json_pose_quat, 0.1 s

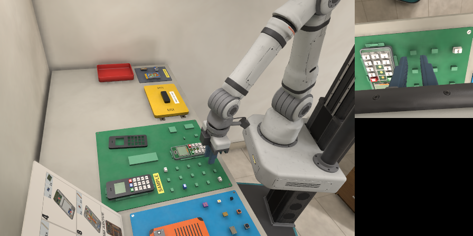R 369 198 34, 0 -1 -100, -30 95 -1, 20. Camera 533 767 645, -5 -78 -62, -100 -1 9
{"arm": {"position": [0.369, 0.198, 0.034], "rotation": [0.001, 0.153, -0.988, 0.005], "gripper": 0.020}}

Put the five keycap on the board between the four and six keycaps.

{"arm": {"position": [0.351, 0.246, 0.032], "rotation": [0.001, 0.153, -0.988, 0.002]}}
